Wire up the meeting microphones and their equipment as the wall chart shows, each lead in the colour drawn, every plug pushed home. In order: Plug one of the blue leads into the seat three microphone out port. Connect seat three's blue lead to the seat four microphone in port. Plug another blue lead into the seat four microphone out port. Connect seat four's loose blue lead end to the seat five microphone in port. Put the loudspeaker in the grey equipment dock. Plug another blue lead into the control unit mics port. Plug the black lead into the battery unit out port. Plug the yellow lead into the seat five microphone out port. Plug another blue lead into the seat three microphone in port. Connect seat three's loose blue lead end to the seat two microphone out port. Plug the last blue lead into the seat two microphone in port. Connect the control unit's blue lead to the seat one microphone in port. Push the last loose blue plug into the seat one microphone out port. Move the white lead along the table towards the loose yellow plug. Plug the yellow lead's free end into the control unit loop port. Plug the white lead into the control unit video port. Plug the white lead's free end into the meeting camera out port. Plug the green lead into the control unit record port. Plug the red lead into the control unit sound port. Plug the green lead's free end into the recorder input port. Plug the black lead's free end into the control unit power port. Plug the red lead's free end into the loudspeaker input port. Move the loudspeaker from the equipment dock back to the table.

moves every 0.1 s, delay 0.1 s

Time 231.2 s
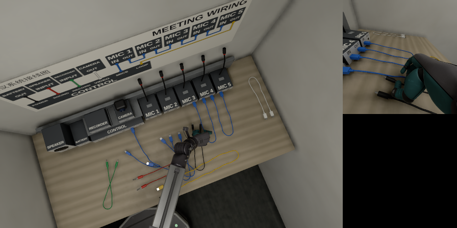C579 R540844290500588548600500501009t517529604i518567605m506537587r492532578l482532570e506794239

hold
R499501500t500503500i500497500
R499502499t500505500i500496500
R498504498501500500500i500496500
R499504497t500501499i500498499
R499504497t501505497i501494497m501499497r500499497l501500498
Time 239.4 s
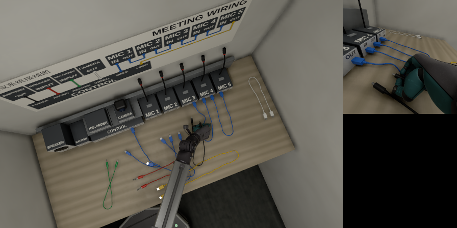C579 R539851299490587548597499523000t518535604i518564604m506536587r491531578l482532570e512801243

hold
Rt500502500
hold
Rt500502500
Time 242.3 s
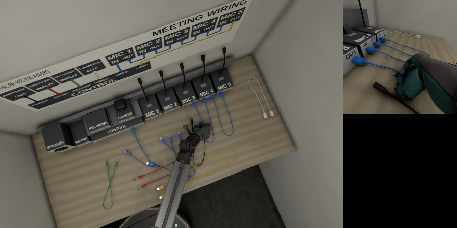C579 R539852299489587548597499523000t517540604i520559603m507532572r492528568l484529561e512801243

R499482500
R499469501
R500462500
R499457497
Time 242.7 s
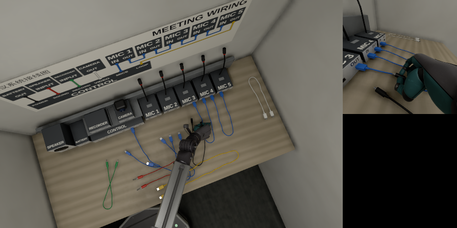C579 R539841299489587548597499523000t517540604i520559603m507532572r492528568l484529561e511791243

R499455494
R498455491
R498455488
R497457487
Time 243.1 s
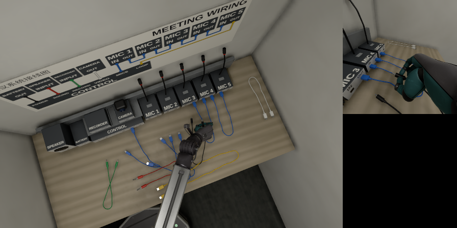C579 R539824296489587548597499523000t517540604i520559603m507532572r492528568l484529561e511779240

R497457486500501500500
R497457486
R498457486
R498457485
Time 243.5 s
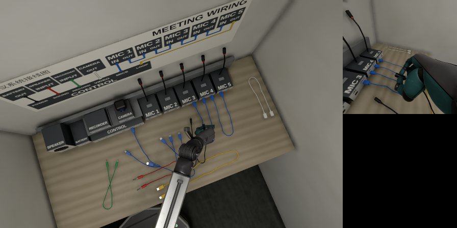C579 R538804289490587548598499522000t517540604i520559603m507532572r492528568l484529561e509759232

R497458485
R497458486501501500500
R497457486
R497457486
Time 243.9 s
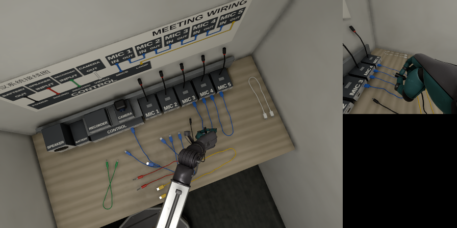C579 R537785283490587549598499521000t517540604i520559603m507532572r492528568l484529561e508744225

R497458486
R495457488
R494456489
R493457490
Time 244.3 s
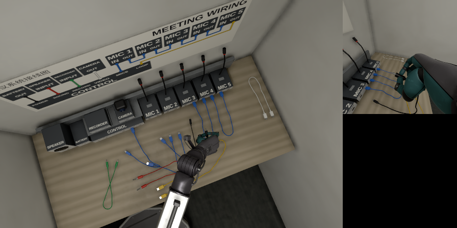C579 R536770278490587549598499521000t517540604i520559603m507532572r492528568l484529561e507733221

R492456491500501500500
R492457492
R492456492
R492456491
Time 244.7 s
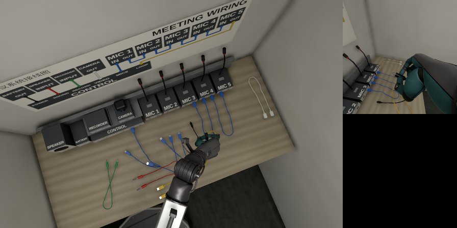C579 R533751274491587549598499520000t517540604i520559603m507532572r492528568l484529561e504717217

R491456491
R491456491
R492456492500501500500
R492457492
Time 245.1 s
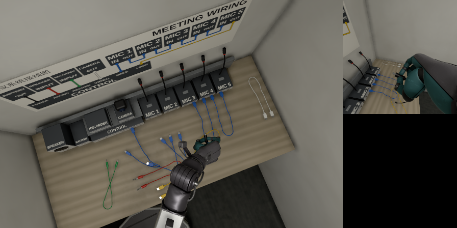C579 R530731269491587549598499520000t517540604i520559603m507532572r492528568l484529561e501698213

R492457492
R492460492
R493463493
R495471495
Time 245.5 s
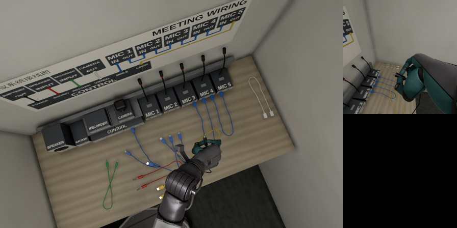C579 R527716266491587549598499519000t517540604i520559603m507532572r492528568l484529561e499687211

R496479497
R497489499
hold
hold
